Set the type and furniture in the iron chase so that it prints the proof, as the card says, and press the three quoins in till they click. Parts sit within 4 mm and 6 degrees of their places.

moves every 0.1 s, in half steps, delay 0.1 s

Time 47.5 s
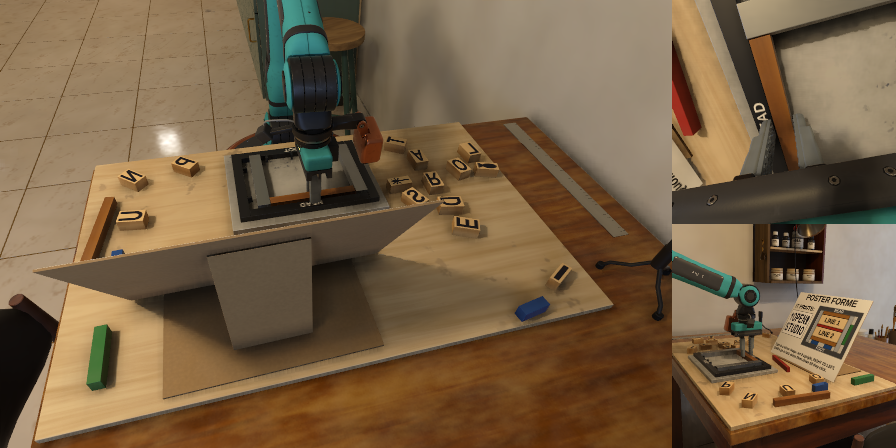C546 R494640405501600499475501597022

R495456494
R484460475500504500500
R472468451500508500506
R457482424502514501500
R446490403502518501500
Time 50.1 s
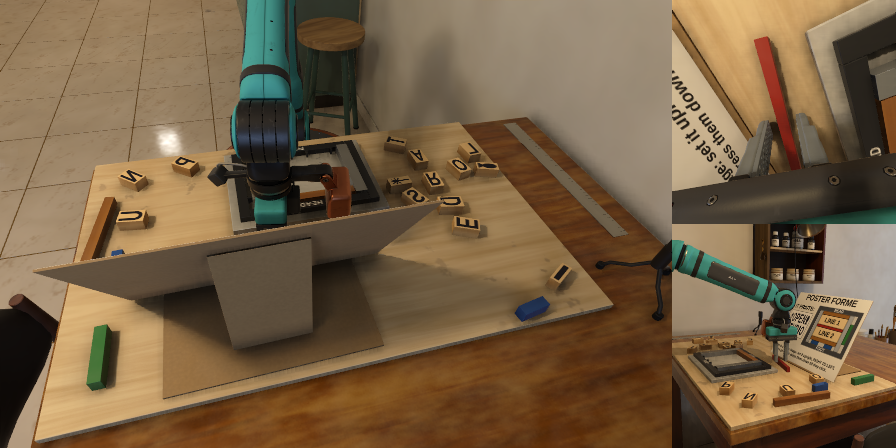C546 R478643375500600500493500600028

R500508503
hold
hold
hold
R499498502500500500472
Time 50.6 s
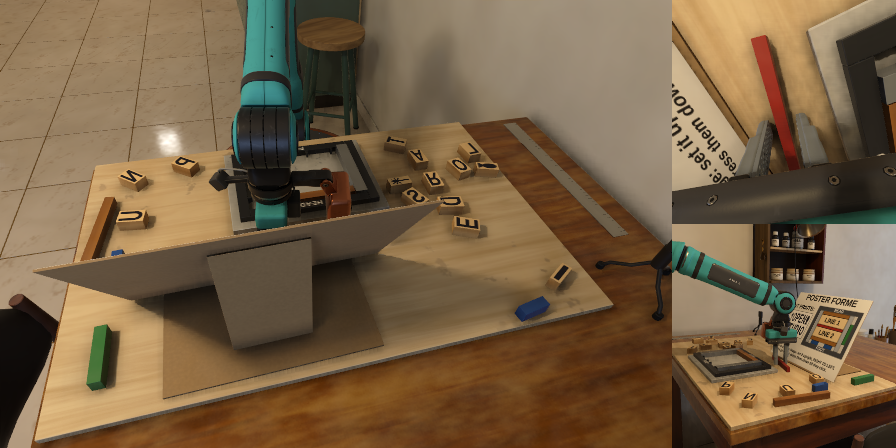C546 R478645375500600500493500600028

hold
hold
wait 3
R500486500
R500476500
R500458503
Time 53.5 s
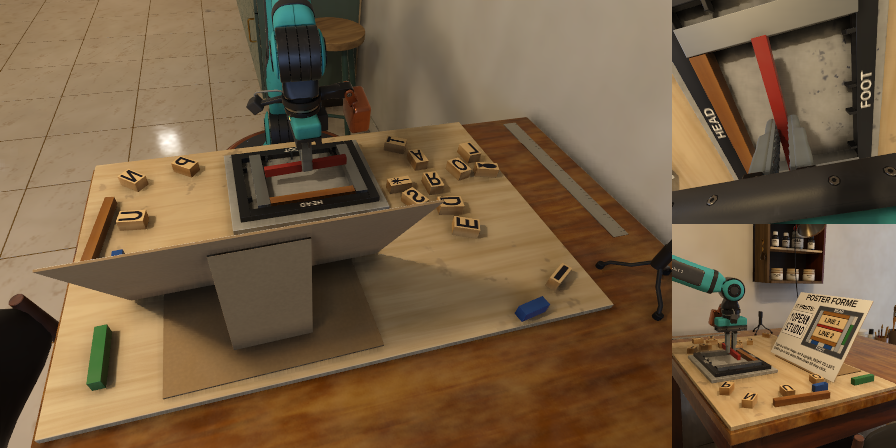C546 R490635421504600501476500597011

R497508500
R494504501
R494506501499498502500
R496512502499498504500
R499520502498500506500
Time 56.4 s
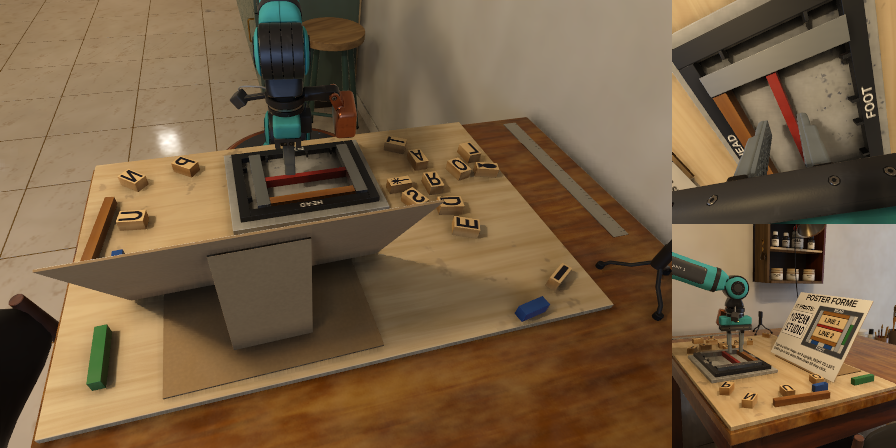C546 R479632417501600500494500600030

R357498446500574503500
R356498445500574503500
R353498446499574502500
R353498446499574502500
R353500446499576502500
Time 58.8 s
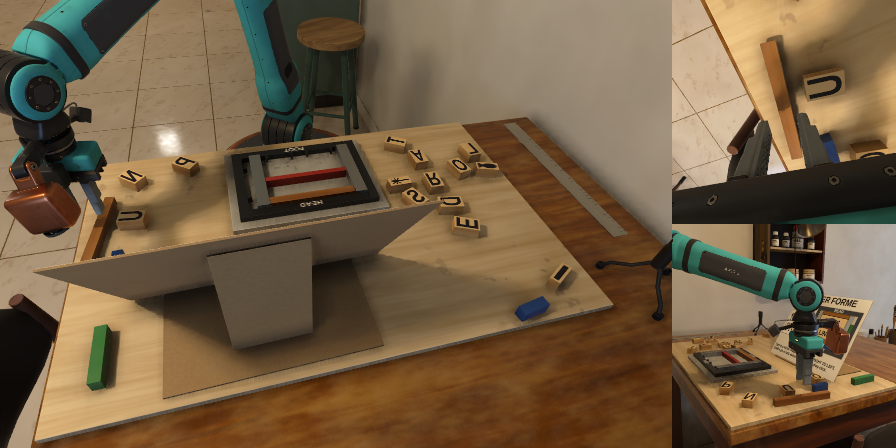C546 R396632382501600500599499512030

hold
hold
R503510502
R504522501
R504534501
R503538500
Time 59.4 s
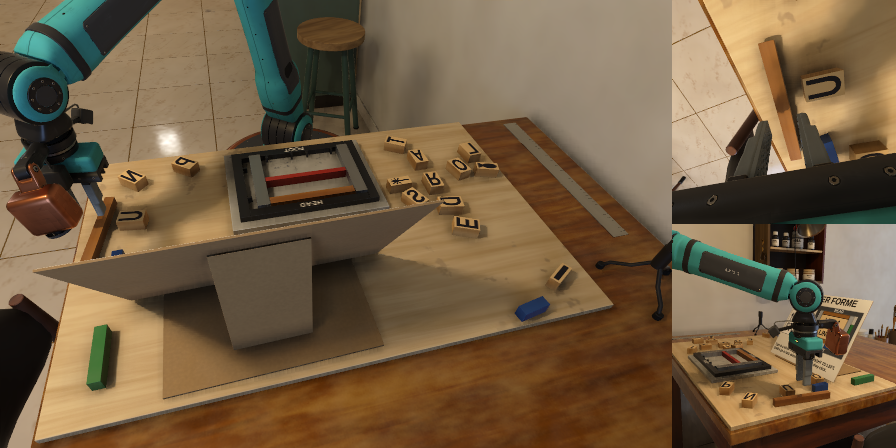C546 R396633382501600500599499512030

R502538501
R502534501
R502528504
R502520501
R502516501
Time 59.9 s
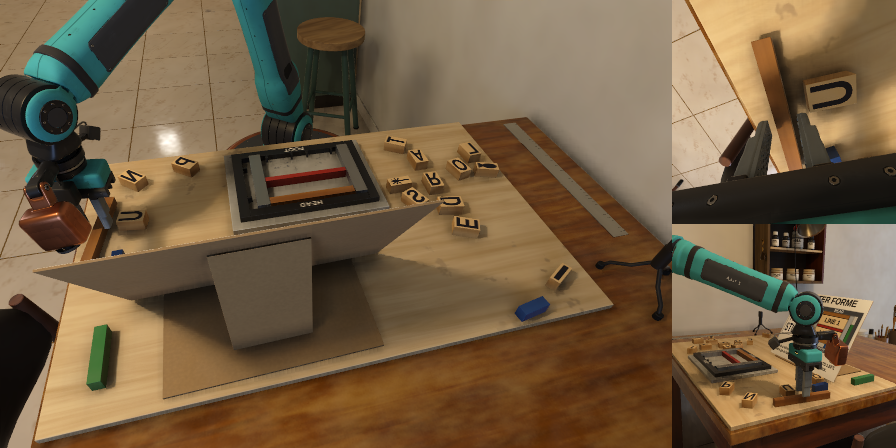C546 R396641382501600500599499512030

R502514501
R502512501
R502508501
hold
hold
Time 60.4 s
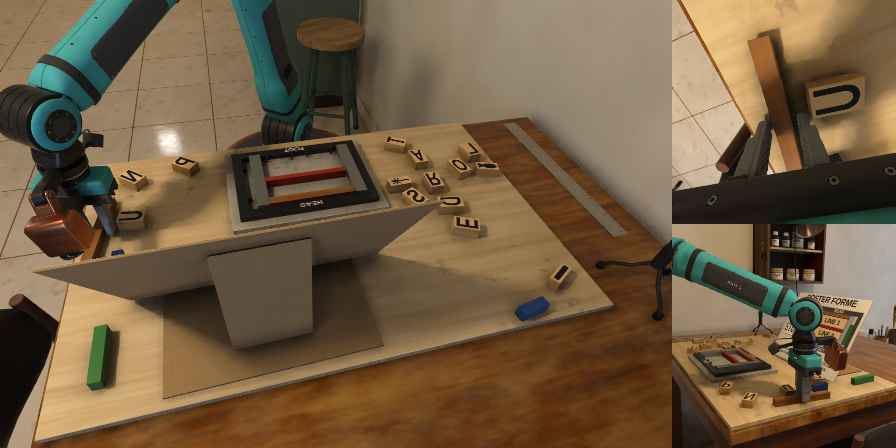C546 R396644382501600500599499512030

R502498501499500502470
hold
hold
hold
hold
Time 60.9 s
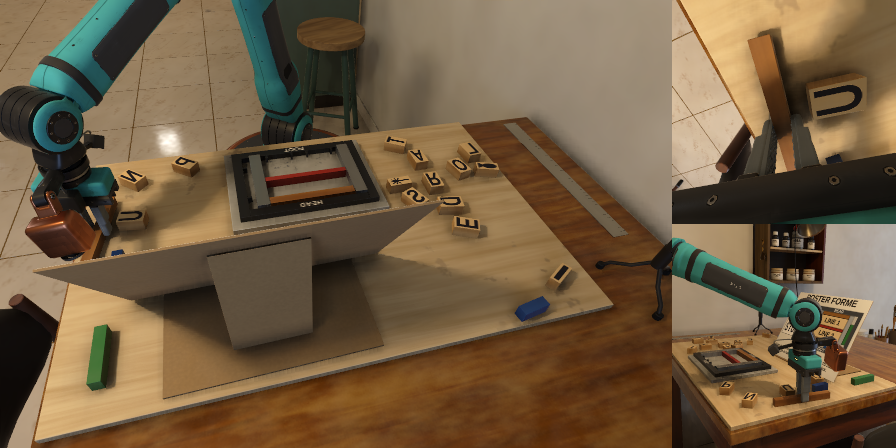C546 R396645382500600500599500512017

hold
R503486502
R503474502
R503456502
R506444505500502500500
R522438514500510500500
R545438527502520501500
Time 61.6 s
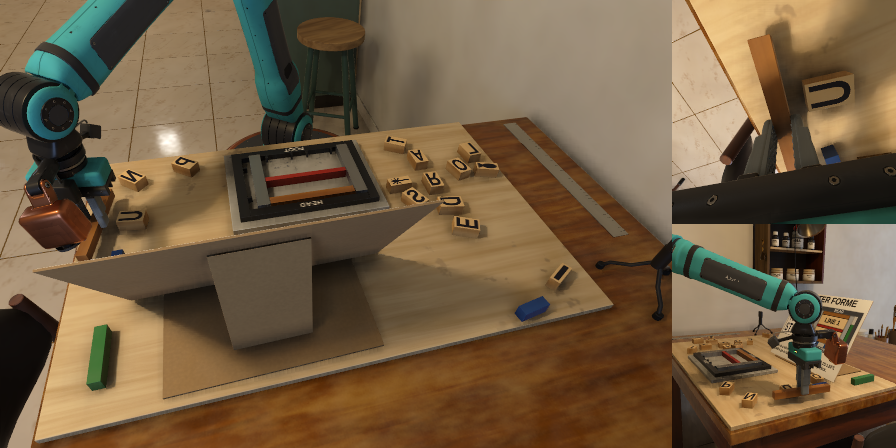C546 R397639382500600500599500511017

R579450548502534501500
R608466563503548500500
R629480576501558498500
R638490583501562498500
R643496586501564498500
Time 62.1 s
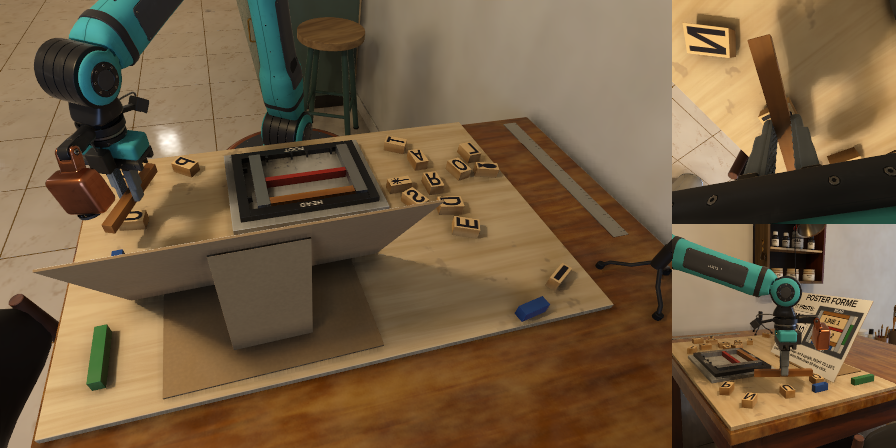C546 R415631393500600501598500483017

R643496586501564498500
R644498585501566498500
R644498585502566497500
R644498585502566497500
R644498585502564497500
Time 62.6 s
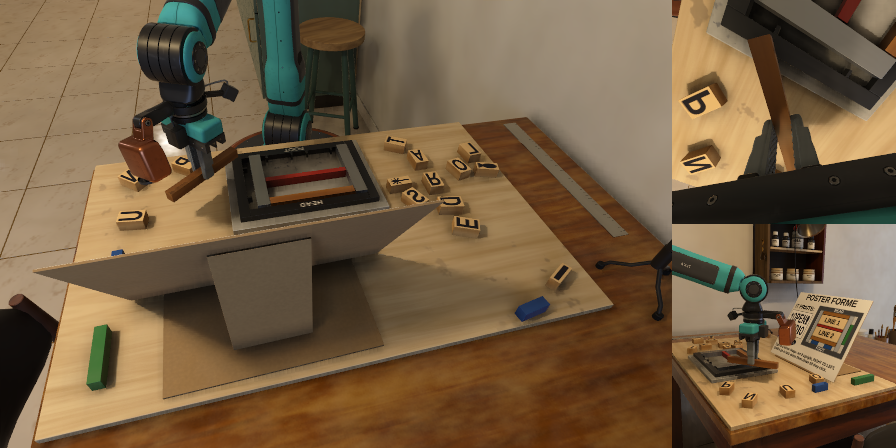C546 R443631411501600501580500440017

R644496585501564498500
R642496584501564498500
R640496584502564497500
R631500580501560496500
R610502567501550496500
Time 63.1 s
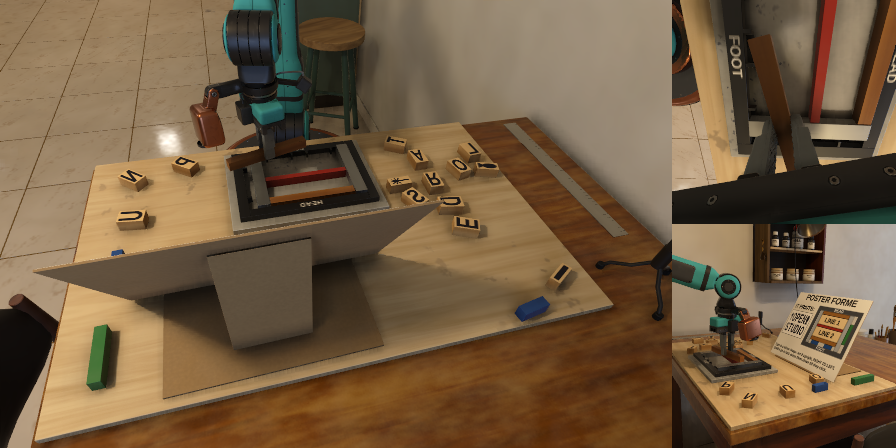C546 R472631428502600501546500411017

R584506552500538497500
R553510530501524498500
R526512515501512498500
R509510504
hold
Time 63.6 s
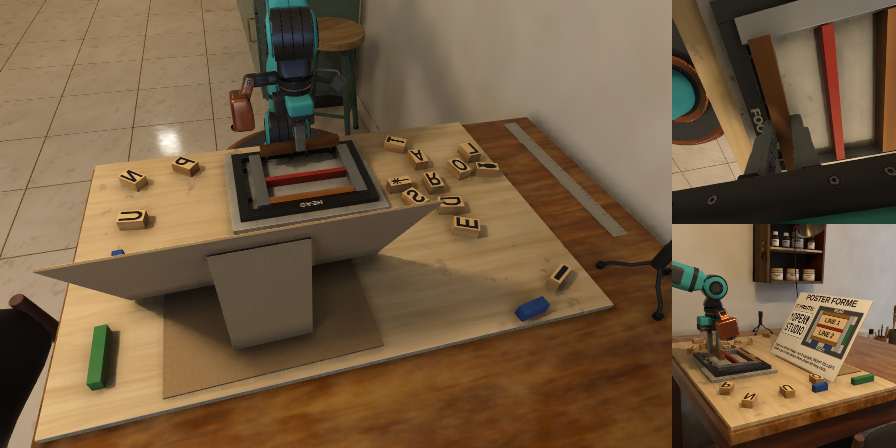C546 R485633436503600501525500403017

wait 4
R499498502
hold
hold
R500508503
R500516503
R500520503
R500516503
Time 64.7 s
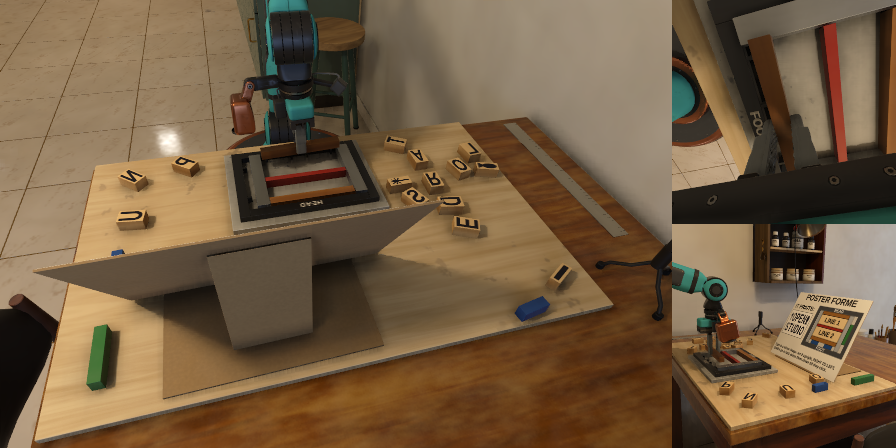C546 R485634436504600501525500403017

R499508502
R494504501
R494506501499500502500
R497512500499500504500
R500520503498500506500
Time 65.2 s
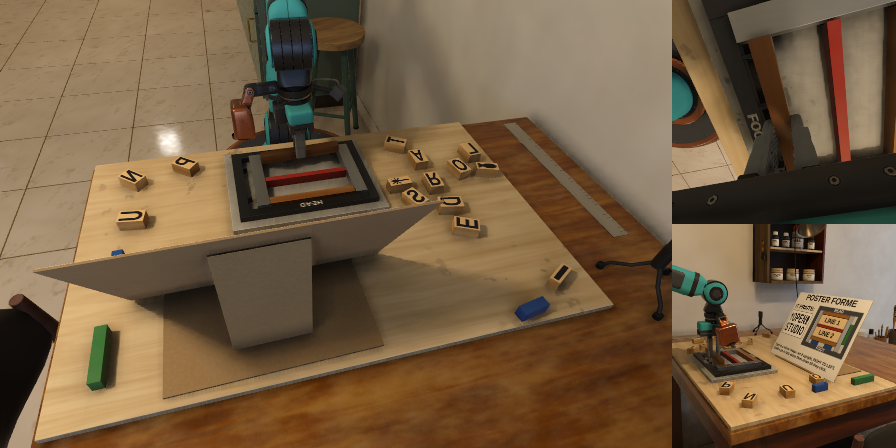C546 R485637436504600501525500403017

R501524506498500506500
R500520507
R500512507
hold
hold
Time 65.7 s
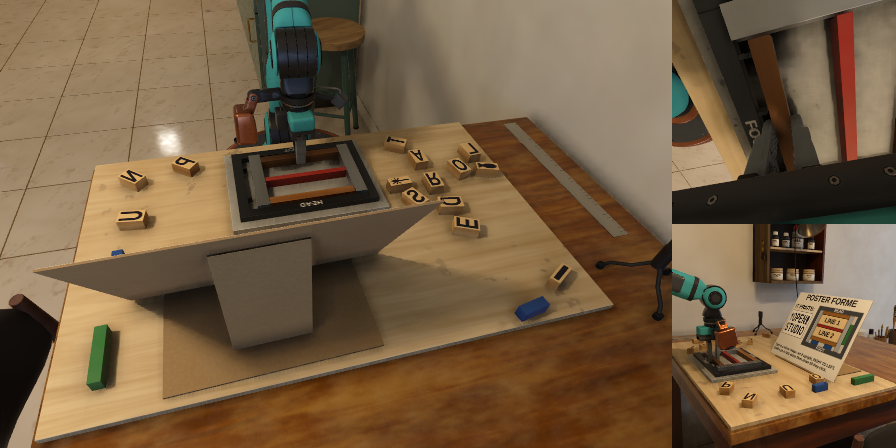C546 R485641437500600500525500403017

hold
R499498502500500500510
R499498502500500500505
hold
R499498504
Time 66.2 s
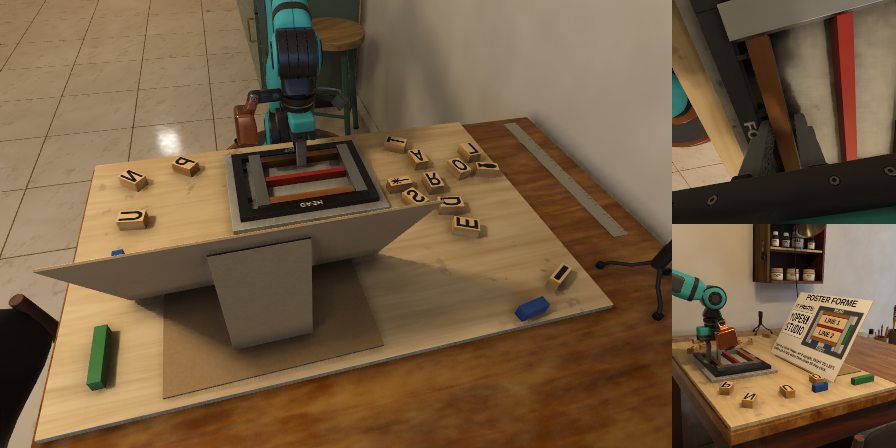C546 R485642437500600500525500403022

hold
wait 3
R502490501
R502478501
R504462501500498500500
R508454499500492500500
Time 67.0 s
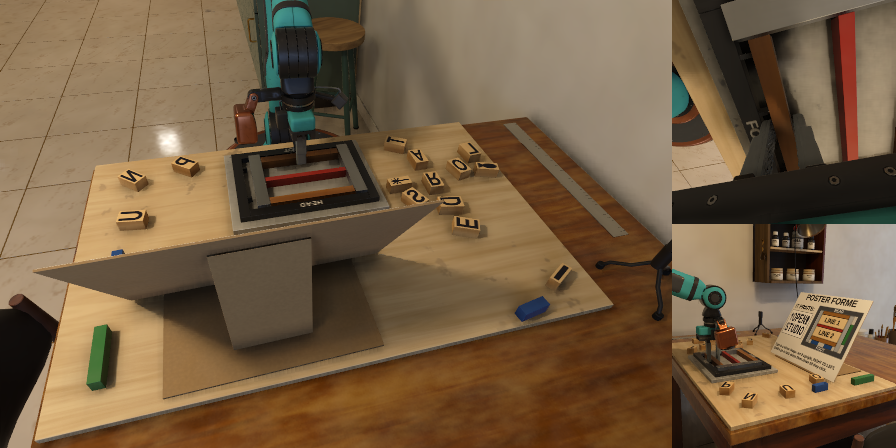C546 R485641437500600500525500403022

R529456492500474500500
R553466483500454500535
R585480472500428500500
R606488463500410500500
R622494459500396500500
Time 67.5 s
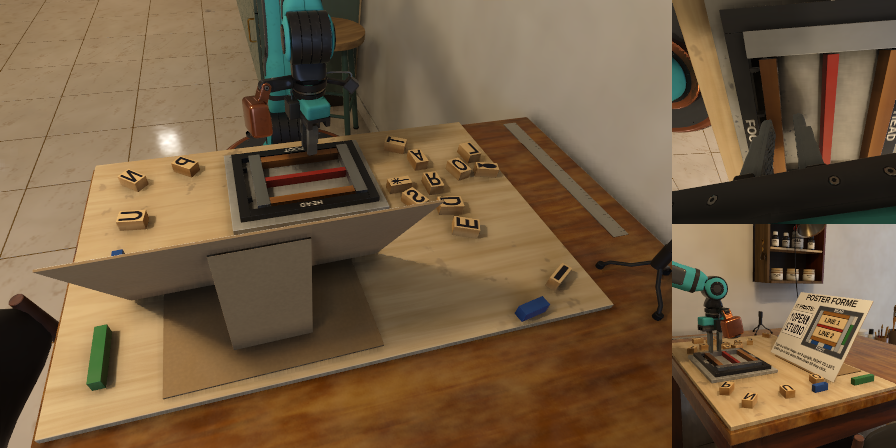C546 R492633435500600500545500411022

R627498459500390500500
R630498458500388497500
R630500458500388497500
R628498457500390497500
R623498461500396497500
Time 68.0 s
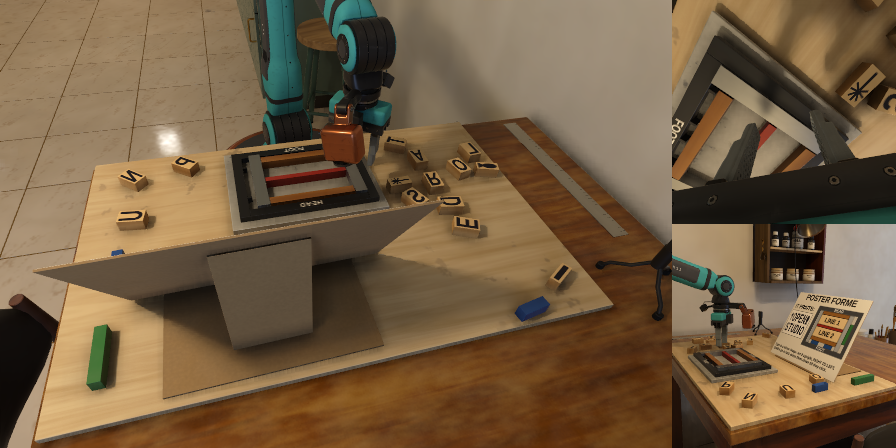C546 R517633426499600500594501466057

R603500468501412498500
R577502475500434497500
R547506485500460497500
R522506494500480497500
R508504499
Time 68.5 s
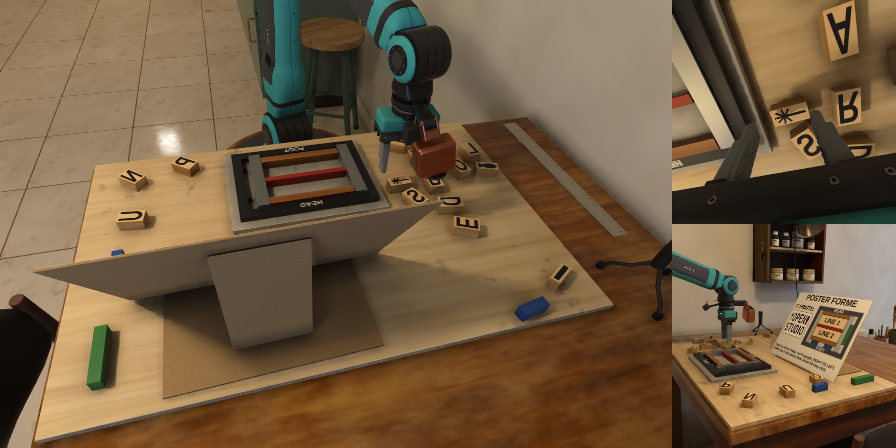C546 R537633420500600500597500524057

hold
hold
hold
R499510502
R499522502
R499530502
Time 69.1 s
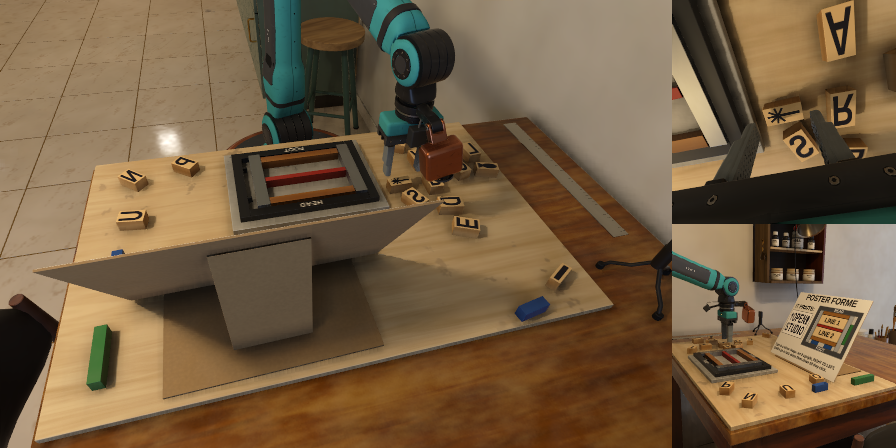C546 R539635420500600500596500527057

R498532503
R498530503
R499526502
R499516502
R499508502
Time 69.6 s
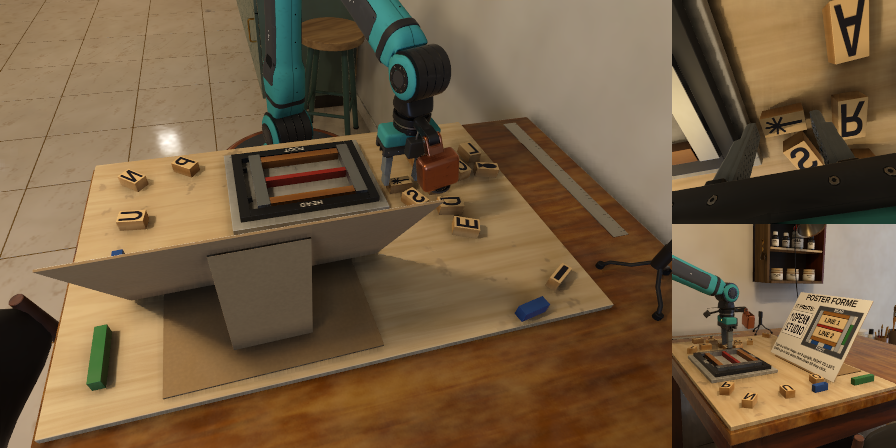C546 R538641420500600500596500527057

hold
R499500502
R499498502500500500475
R499498502
hold
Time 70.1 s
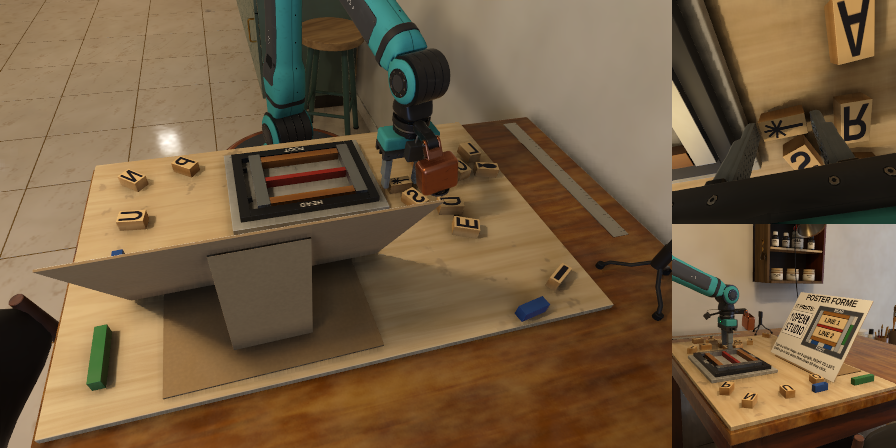C546 R539643420500600500596500527048

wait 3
R499488502
R499476502
R496458502500498500500
R492444501500496500500
R473438499500482500500
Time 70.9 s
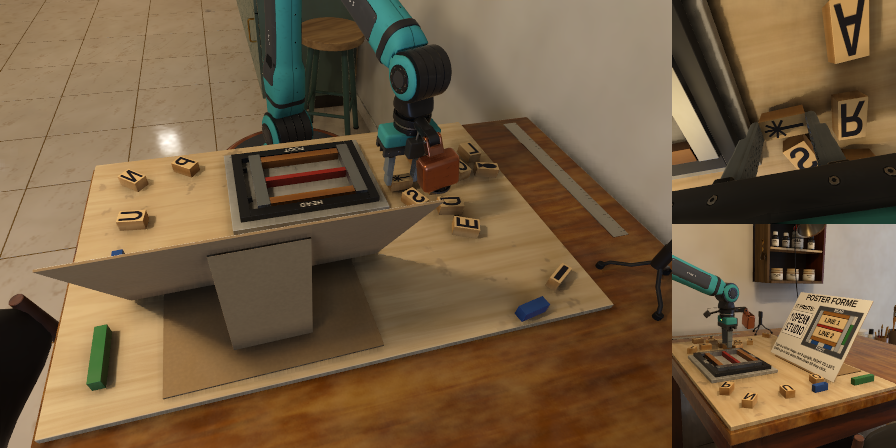C546 R539640420500600500596500527047

R448438493500466500500
R409452488500438500500
R375466482500416500500
R352482480500400500500
R343490478499394502500
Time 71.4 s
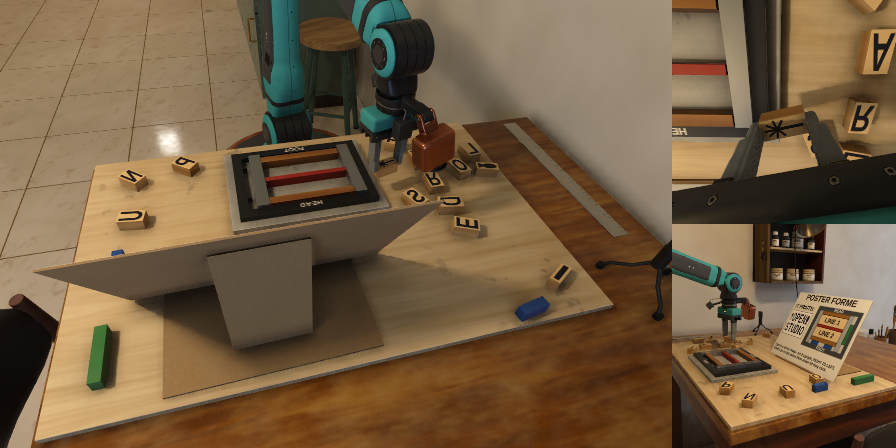C546 R527630418500600501584499554047

R340496479499392502500
R339500477499392502500
R339500477499392502500
R342498480499394502500
R365500482499408502500
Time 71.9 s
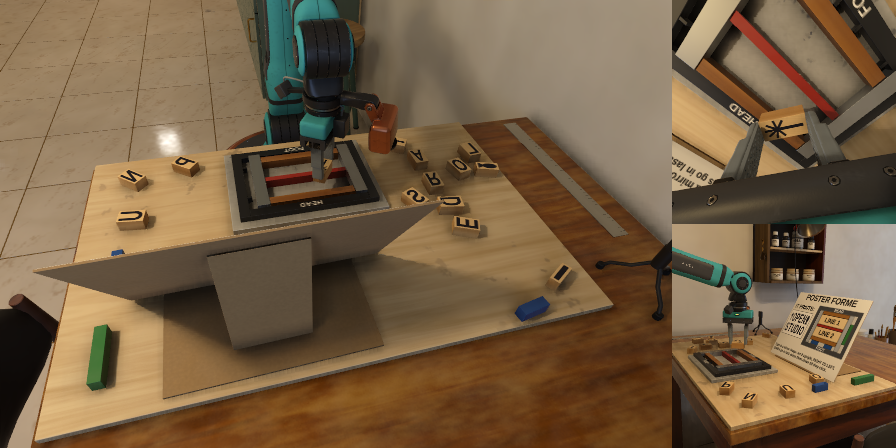C546 R495629412501600500524500597047

R393504486500426503500
R432510491500452503500
R464512495
R486510499
hold
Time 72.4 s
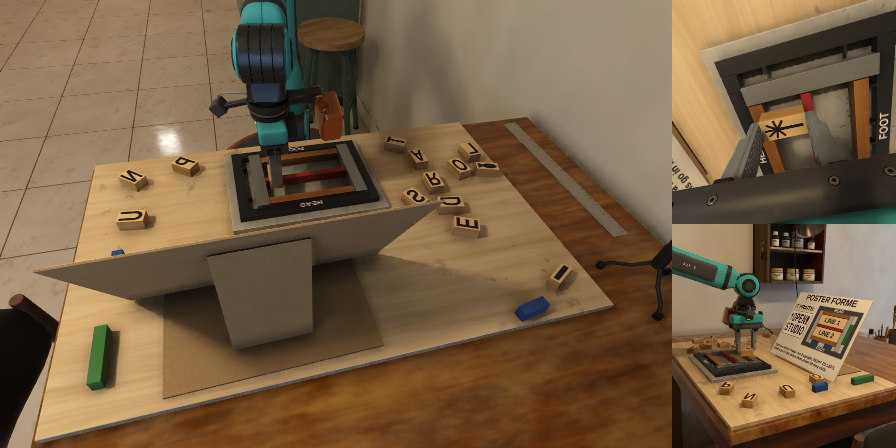C546 R474630409501600500476500597047

R499500502
hold
hold
R500506503
R500516503
R500524503
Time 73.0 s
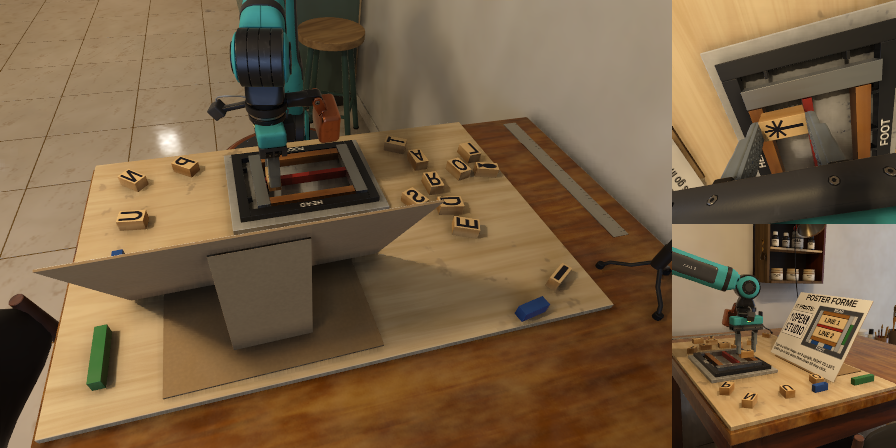C546 R474631409500600500475500597047

R500528503
R499526502
R497524500
R497516500
R496510502
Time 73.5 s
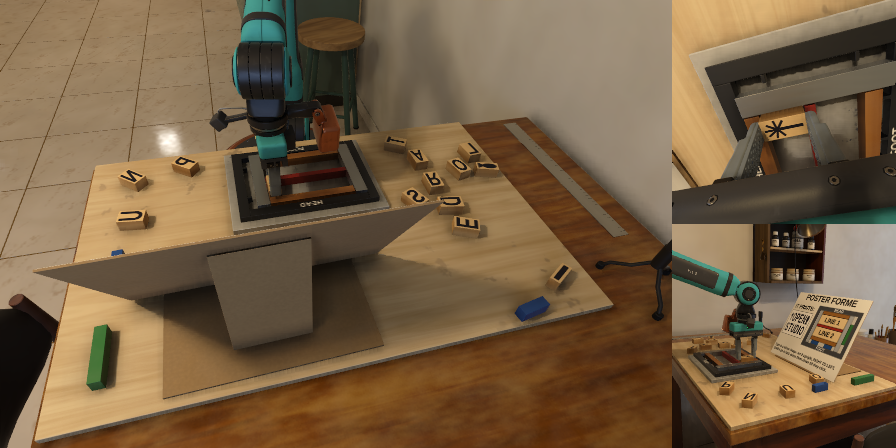C546 R474637409500600500475500597047

hold
R499502502
hold
hold
R499498502
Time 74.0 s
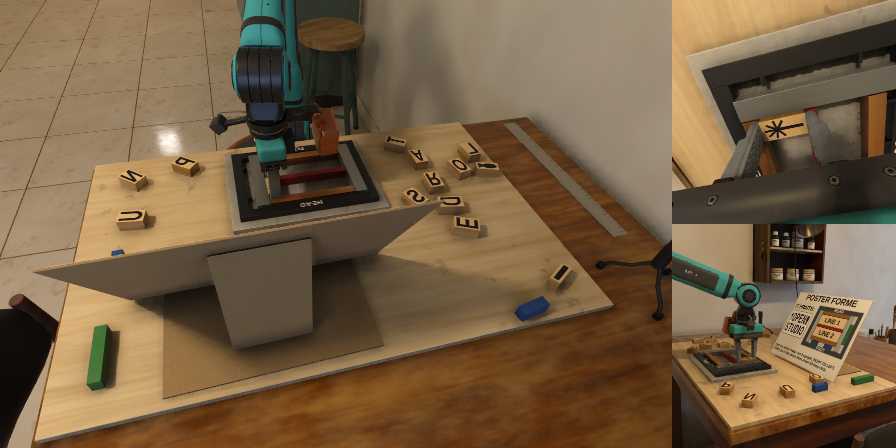C546 R473638409500600500475500597047

hold
R499498502500500500510
R499498502500500500505
hold
hold
hold
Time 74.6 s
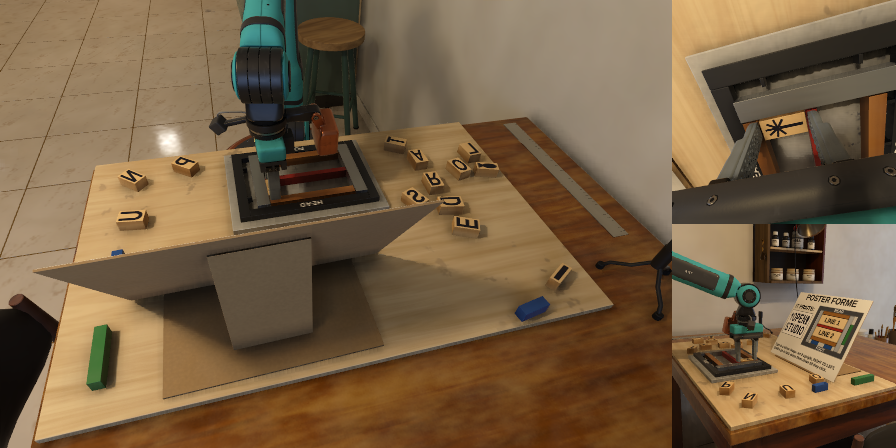C546 R473638409500600500475500597052

hold
R502488501
R502480501
R498470499
R490466493
R472472474500502500500
R451482452500504500494
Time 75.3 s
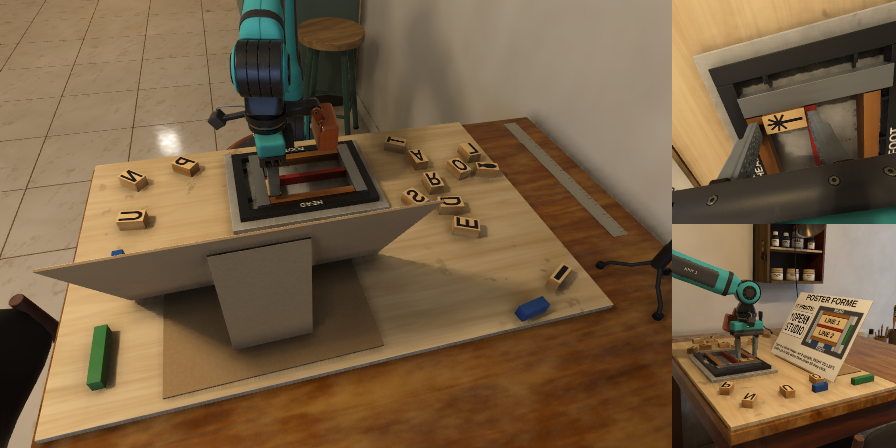C546 R473635408500600500475500597052

R423492423500508500500
R403496403499510502500
R388498389499512502500
R382498385499512502500
R379498382500512500500
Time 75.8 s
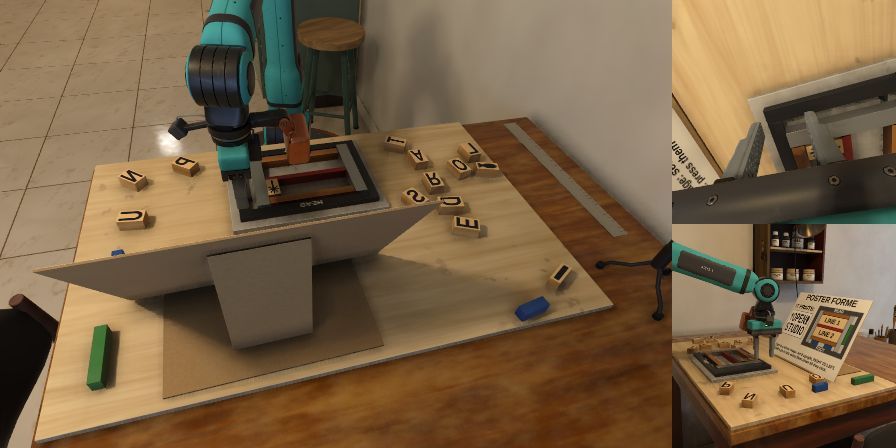C546 R459633393500600500480500598046

R379498382500512500500
R382498385499512502500
R388498389499512502500
R406500408
R429502431499506502500
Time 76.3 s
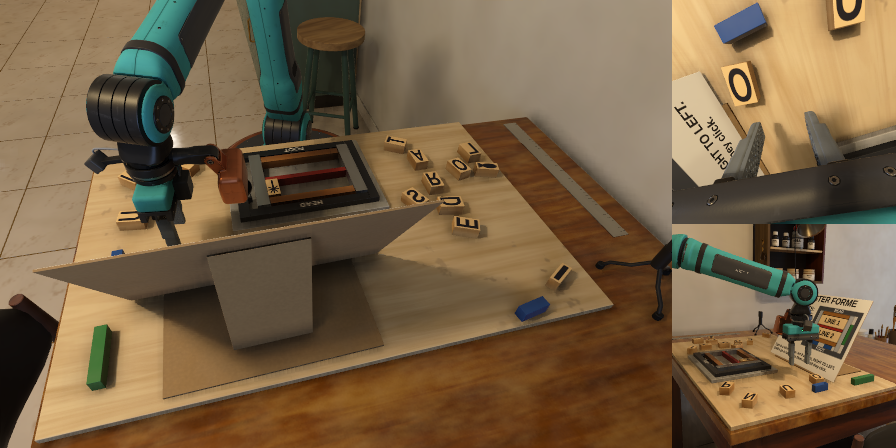C546 R435633368501600501489499599046

R458506460
R480506480
hold
hold
hold
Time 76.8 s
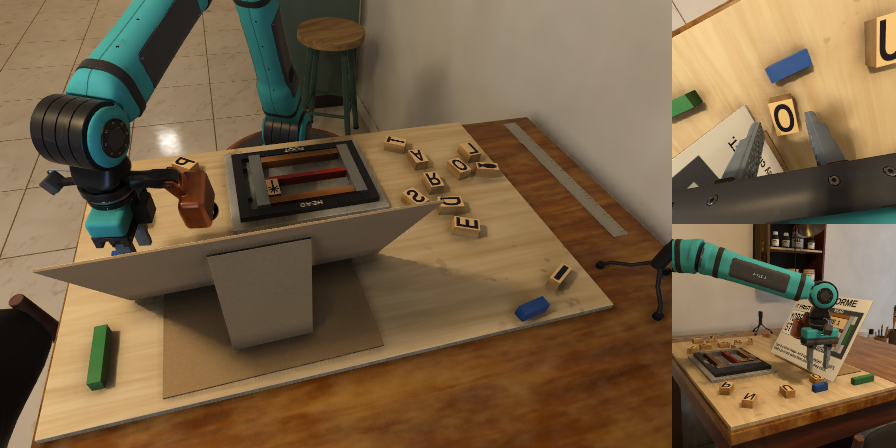C546 R426634359500600500491500600046

hold
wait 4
R503508502
R503520502
R503530502
R503532502
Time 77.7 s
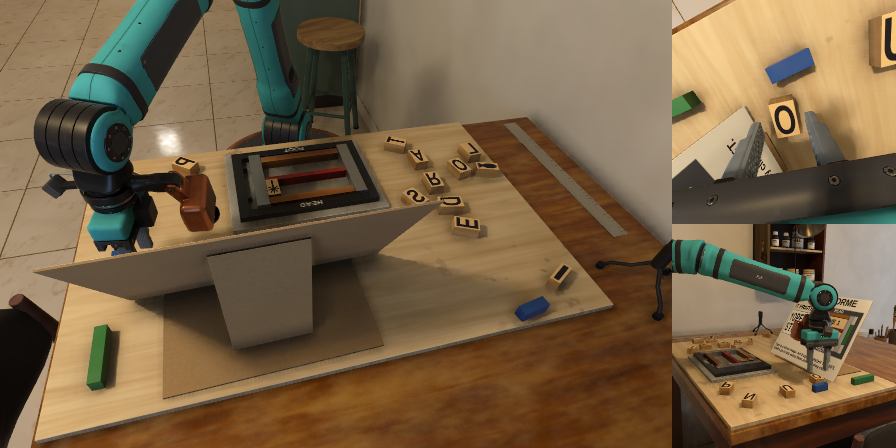C546 R426636359500600500491500600046

R503528502
R502520501
R502516501
R502514501
R502512501
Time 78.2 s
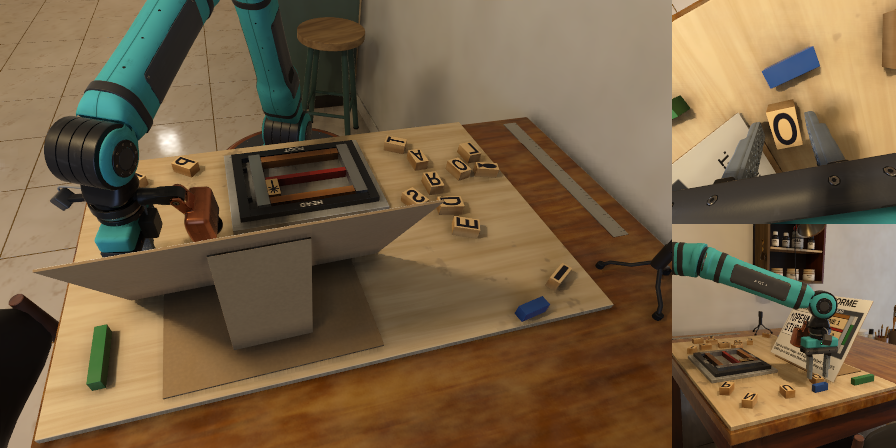C546 R426642359500600500491500600046

R502508501
hold
hold
R500498503500500500468
hold
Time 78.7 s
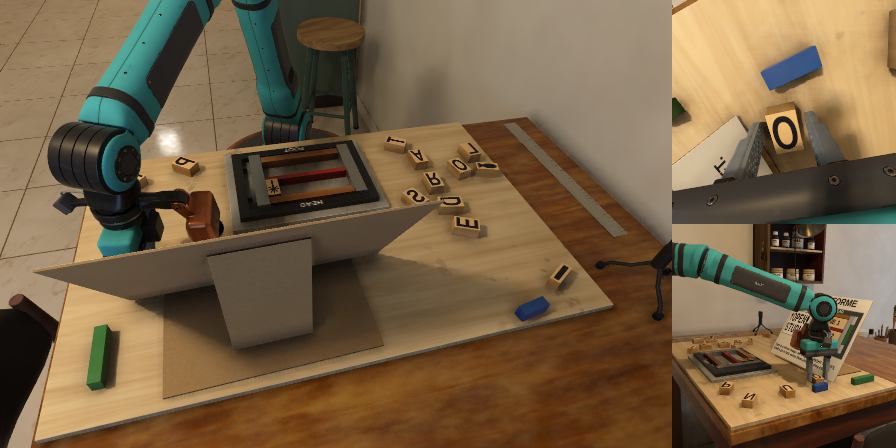C546 R426643359500600500491500600046

hold
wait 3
R502486501
R502474501
R502456501
R505446506500504500500
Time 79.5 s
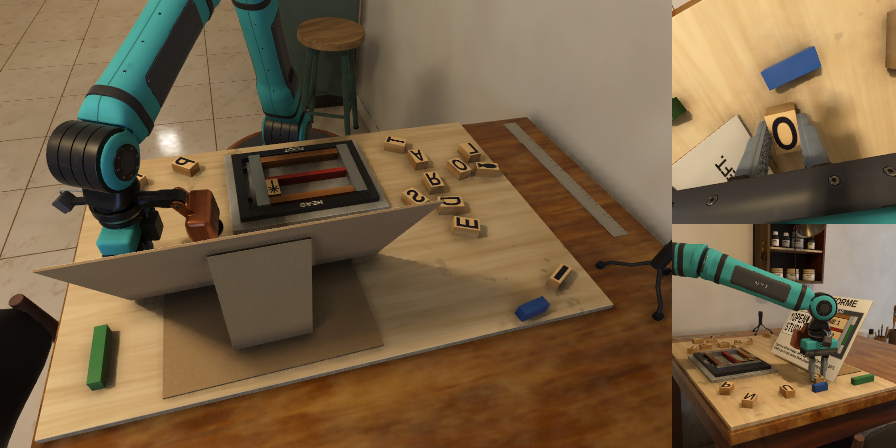C546 R426642359500600500491500600029

R518440519500514500500
R539440535500526500500
R568452562500546500500
R594466584500562500500
R611482602500576500500
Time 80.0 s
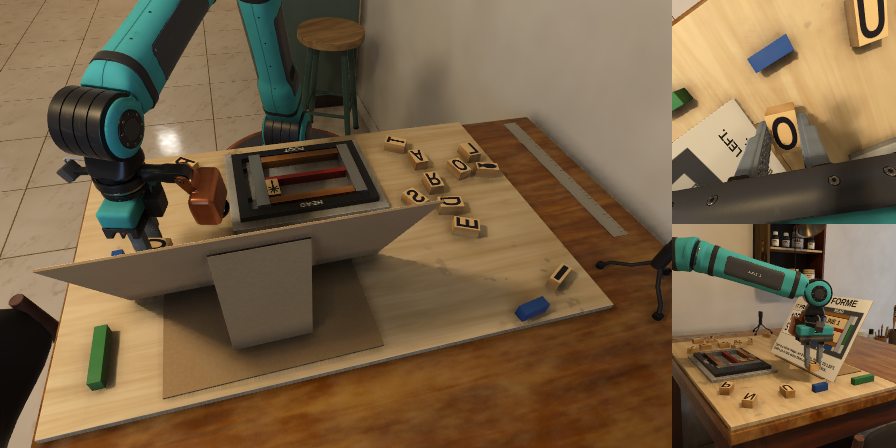C546 R431632363500600500504500600029

R620490609500582500500
R623496612500584500500
R624498615498586499500
R624498615498586499500
R624498615500586497500
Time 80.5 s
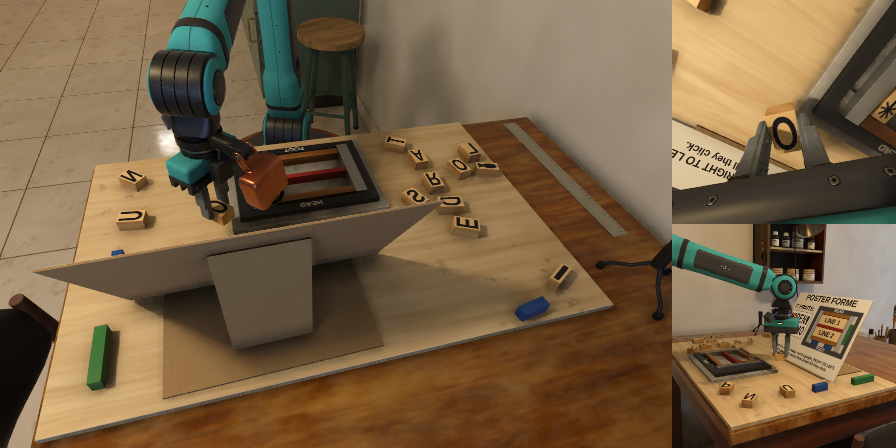C546 R454630385499600500557500582029

R622498611501584498500
R615498606501580498500
R596502588501566498500
R572504567498550499500
R541510542498530499500
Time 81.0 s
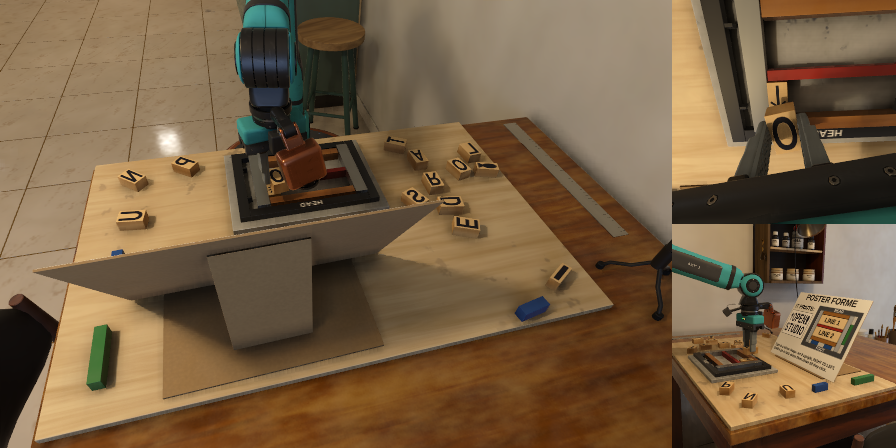C546 R478630407500600500592500538029

R521510521500516500500
hold
hold
hold
hold
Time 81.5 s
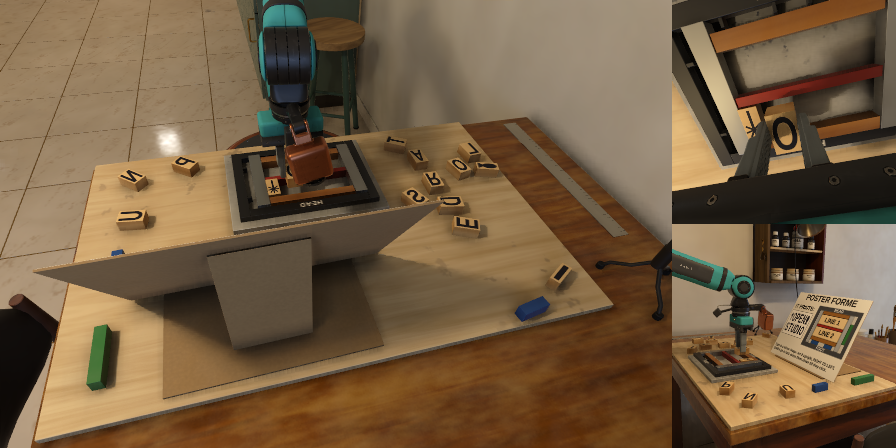C546 R483632412500600500597500525029

hold
hold
R499498502
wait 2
R499508502
R498518503
R498528503
R499534502
R499532502
R499526502
